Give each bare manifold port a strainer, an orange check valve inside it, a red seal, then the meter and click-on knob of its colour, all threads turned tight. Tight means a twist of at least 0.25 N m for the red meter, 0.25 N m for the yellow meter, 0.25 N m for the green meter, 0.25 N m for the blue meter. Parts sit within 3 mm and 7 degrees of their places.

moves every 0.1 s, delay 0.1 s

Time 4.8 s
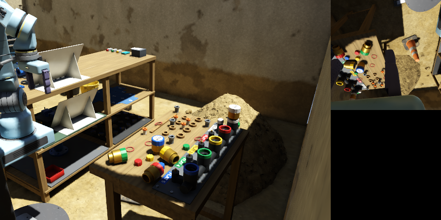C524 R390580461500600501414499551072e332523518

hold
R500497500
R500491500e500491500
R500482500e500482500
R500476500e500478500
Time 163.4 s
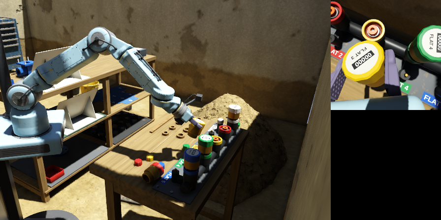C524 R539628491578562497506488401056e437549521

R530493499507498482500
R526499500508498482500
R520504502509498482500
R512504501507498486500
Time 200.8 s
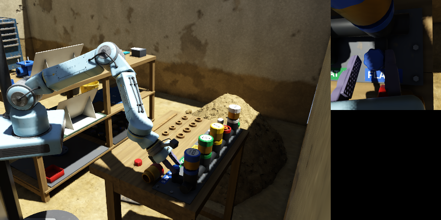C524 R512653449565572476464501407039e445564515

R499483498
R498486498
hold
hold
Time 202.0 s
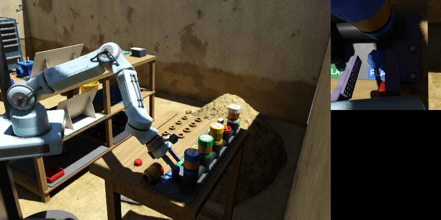C524 R512648448565572476464501407039e446565521

hold
hold
R499500500499499501500
R499501501497495505500
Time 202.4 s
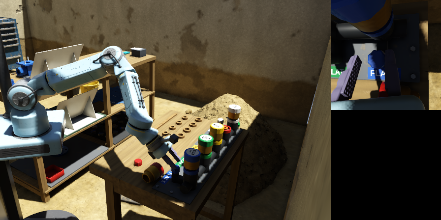C524 R512648449565572476464501407039e447570525

R498501501495491509500
R497500501493489511500
R496499502493488512500
R496499503494487512500
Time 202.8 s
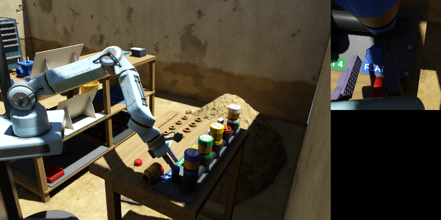C524 R511648449557579478478490403039e447570524

R495498503495487511532
R495498503495487511500
R495498504495487511500
R494499504496486511500
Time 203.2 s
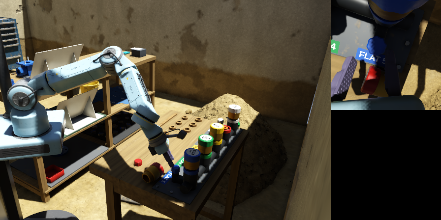C524 R509647451547587483500481402053e447570524

R494499504496486511500
R494499504497486511500e501504502
R494499505497486510500
R494500504498486510500
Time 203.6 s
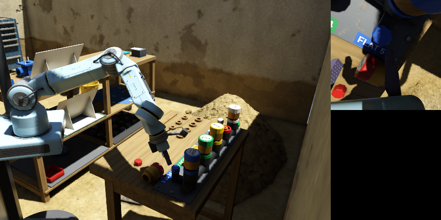C524 R506647453535593488525478406071e448571525

R494501504498486510500
R494502503498485510500
R494502504499485510500
R494504503500485510500
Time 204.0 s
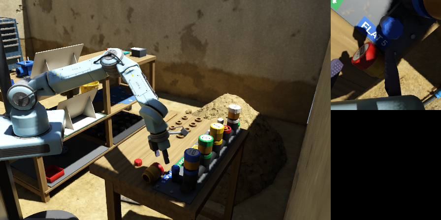C524 R504647455523597492548482414071e448572524

R496505503500485509500
R496506503501485509500
R496506502501485509500
R498507501501485509500
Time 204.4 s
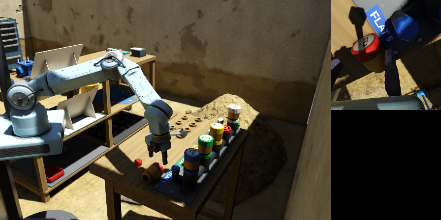C524 R502649456510599498569491428071e449573520

R498506501502486508500
R499504500502491505500
hold
hold
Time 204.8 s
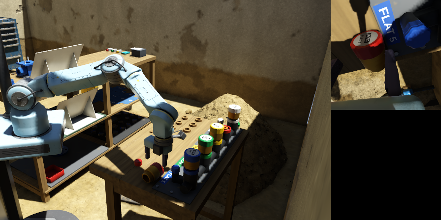C524 R501652456501600501580500440071e450576516

hold
R500519500
R499535500
R499531500
R500515500
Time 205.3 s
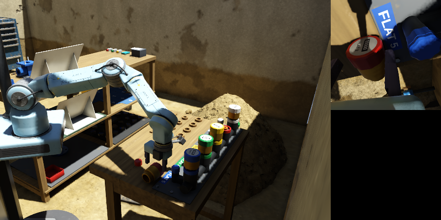C524 R501659456501600501580500440071e452581516

R498505501
R497502502
hold
hold
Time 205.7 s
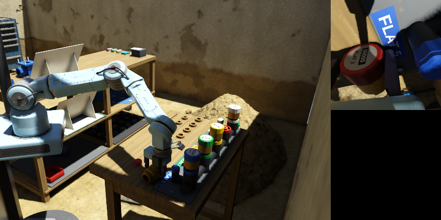C524 R500663457501600501580500440071e452583516

R500500500500499500478
hold
hold
hold
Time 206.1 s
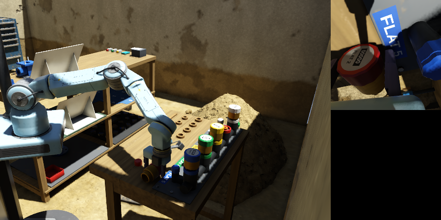C524 R500663457501600501580500441071e452583516

hold
hold
hold
R500500500
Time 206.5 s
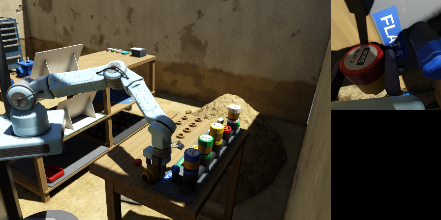C524 R500663457501600501580500441058e452583516

hold
hold
R500500500500500500490
hold
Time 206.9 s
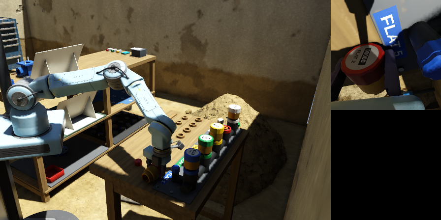C524 R500663457501600501580500441057e452583516

hold
hold
hold
R500488500
R501477500500501499500
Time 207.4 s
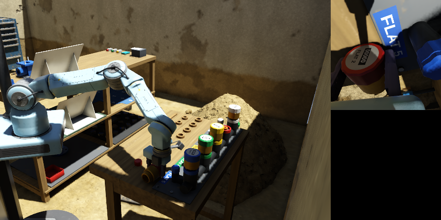C524 R500663457501600501580500441057e452583516

R503474503500504493500
R506477507502508487500e493480513
R511477513503509485500e492480516
R515476518503509485500e491478515
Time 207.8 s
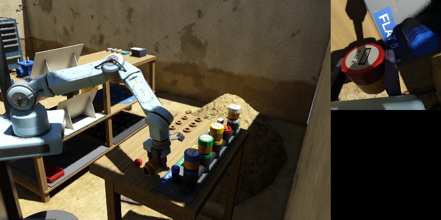C524 R501654458512599501576492436057e450575520

R518476523504509484500
R519475525505509484500
R521474527505508484500
R523475529505508484500
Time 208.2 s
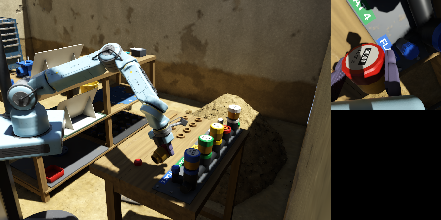C524 R510644467536593502562478425057e446565527

R525476532506508485500
R526476533507508485500
R527476533508507484500
R528478533508507484500e493496516
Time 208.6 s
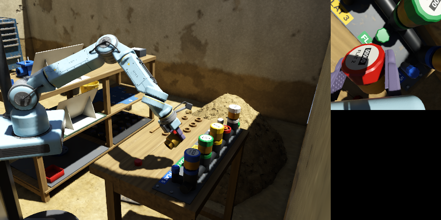C524 R521634480558582503546471416057e441559534

R529479534508507484500
R530481535508506484500
R530483533509505484500
R531486532509505484500
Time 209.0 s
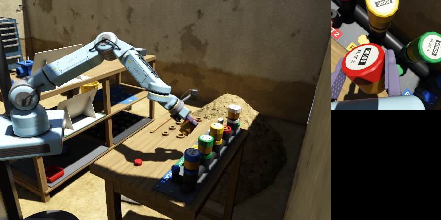C524 R535625494576565504529471409057e439558541

R531489531509505484500
R531492531510504484500
R531497527510503484500
R531501523510503484500
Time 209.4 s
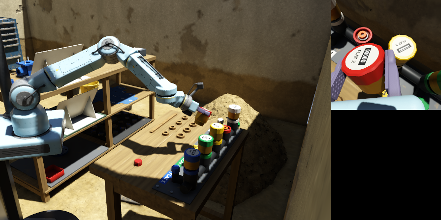C524 R549620507590543504515477404057e441564546

R531506521511502484500
R529510517511501484500
R525513511510501484500
R519514506509501485500
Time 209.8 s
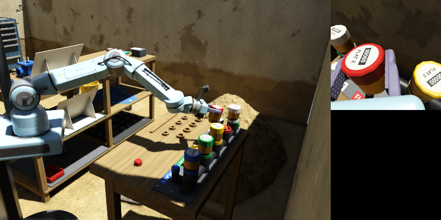C524 R563622515598520505507489401057e446581548

R510510503506500490500
hold
R499498499501500499500
hold
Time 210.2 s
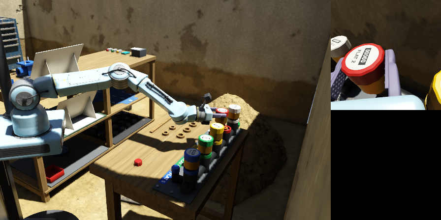C524 R569627517600505505505496400057e449592546

R500500500
R502500500
R510503500
R517505499
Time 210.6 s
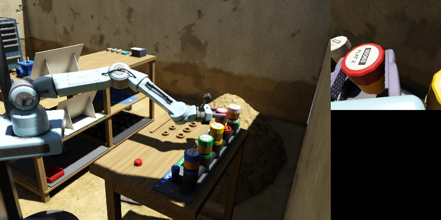C524 R569627517600505505505497400057e449593546

R514507498
R506505500
R501504500
R500503501
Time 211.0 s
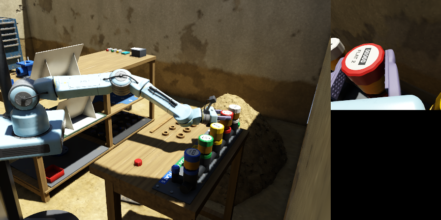C524 R574629516600505505505497400057e451599541

R500503500
R500503500
R500502500
hold
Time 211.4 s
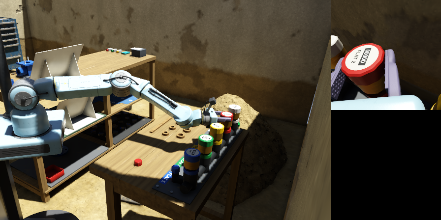C524 R574631516600505505505497400057e451600541

hold
R498502500500508500500
R496502499500516500500
R496503499500519500500
R496504500500518500510
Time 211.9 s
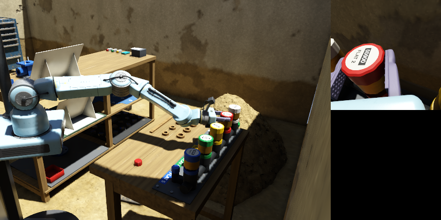C524 R573631515600504493493497400057e450602546

R497504501500511501509
hold
hold
R500498501
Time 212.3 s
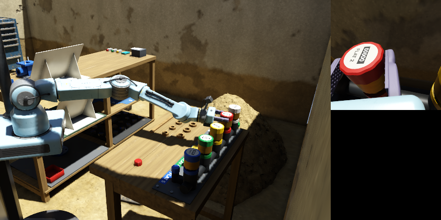C524 R572631515597504475475497403066e447609553

R500484500
R500470498500499500500
R500476498501495502500
R501492499501490505466
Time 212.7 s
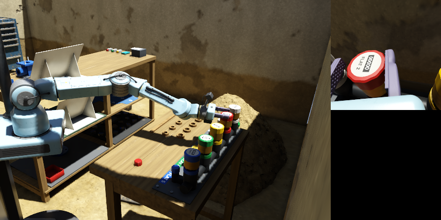C524 R572625515597504476477496403066e447603553

R502500502501486506500
R502501503501486506460
R502501503501486506460
R501501502501486507470
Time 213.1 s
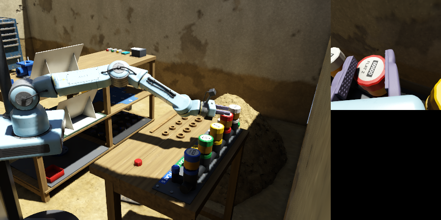C524 R573623516599512494494497400039e449589543

R500501502501486507500
R500502502501487506500
R501502501500491504500
hold
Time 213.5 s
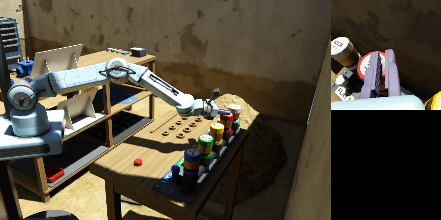C524 R573624517597521514515500401008e451582531

hold
R500500500500500500492
hold
hold
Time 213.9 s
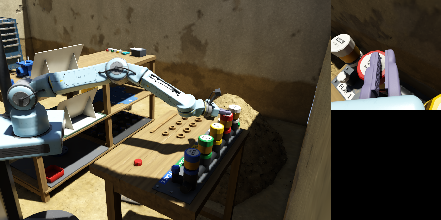C524 R573624517596523517518500402008e451582529

hold
R500501499
R500506500
R498511501
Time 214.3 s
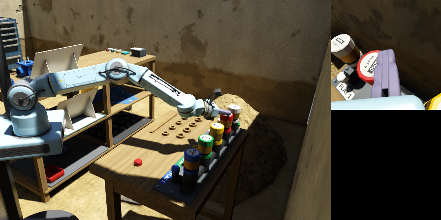C524 R573624517596523517518500402000e451582529

R488509506
R478506512
R483506523
R497506530
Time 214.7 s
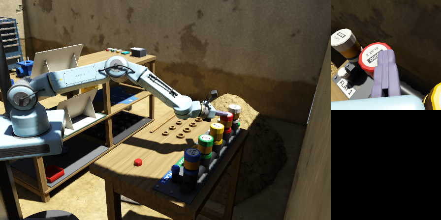C524 R568626519596522517517500402000e449579534

R515506525
R526506514
R525506494
R517506480
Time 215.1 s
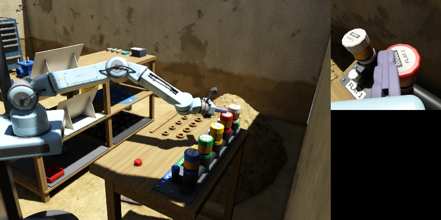C524 R573626528596522517518499402000e450584536

R502506473
R487506473e499483492
R476506487
R472506504
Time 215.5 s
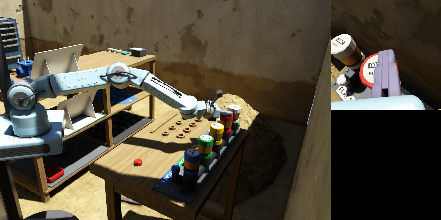C524 R574627519596521518518500402000e452585529

R483506521
R497506529
R514506524
R525506514
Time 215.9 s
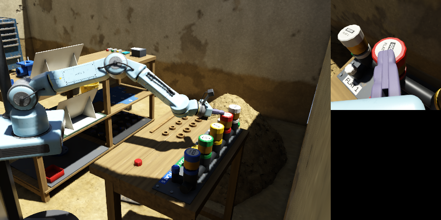C524 R567627525596521517517499402000e448579537

R525506494500500501500
R518506480
R503506473
R488506474
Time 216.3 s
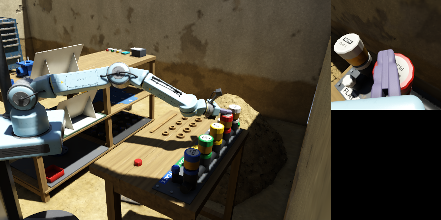C524 R577627524596521517518500402000e452588530

R476506488
R473506504
R482506520
R496506529
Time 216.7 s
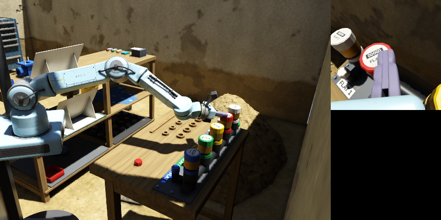C524 R569627519596521517518500402000e450580532

R513506525
R524506516
R518506506
hold
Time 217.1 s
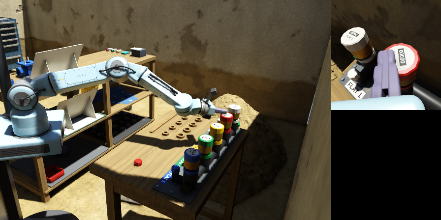C524 R573627528596521517517500402000e450584536

hold
hold
R508506492
R513507481
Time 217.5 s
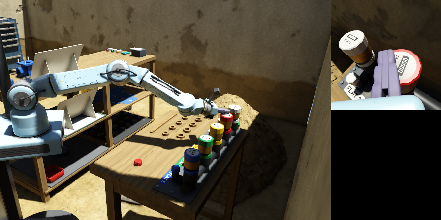C524 R574627528596521517517499402000e451586535

R504507473
R488507474e498483491
R475507487e493472506
R471507503
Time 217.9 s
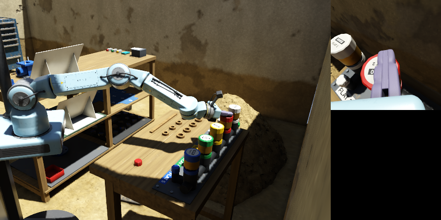C524 R575627520596521517518500402000e452586528

R481507521
R495507529
R512507525
R523507517
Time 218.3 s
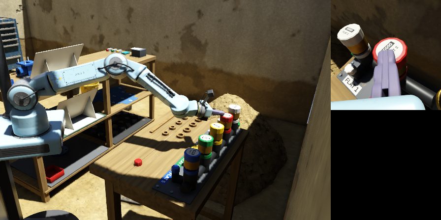C524 R568628525596521517517500402000e449579536

R518506508
hold
hold
hold
